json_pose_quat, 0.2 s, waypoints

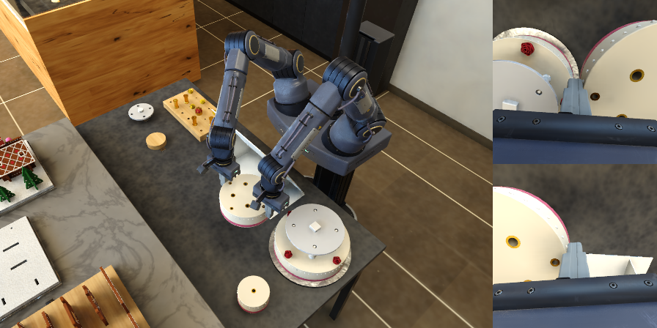R 538 21 209, 0 -2 -100, 20 -98 2, 0. L 496 217 209, 0 0 -100, 20 -98 -1, 0. Base. Camera 983 715 1235, -41 -52 -75, -79 61 0
{"right": {"position": [0.538, 0.021, 0.209], "rotation": [0.010, 0.995, 0.098, 0.000], "gripper": 0.000}, "left": {"position": [0.496, 0.217, 0.209], "rotation": [0.002, -0.995, -0.100, 0.001], "gripper": 0.000}, "base": [0.000, 0.000, 0.000]}

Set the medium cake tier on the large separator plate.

{"right": {"position": [0.508, 0.069, 0.222], "rotation": [-0.002, 0.997, 0.081, -0.001]}, "left": {"position": [0.477, 0.258, 0.223], "rotation": [0.002, -0.997, -0.078, 0.001]}}
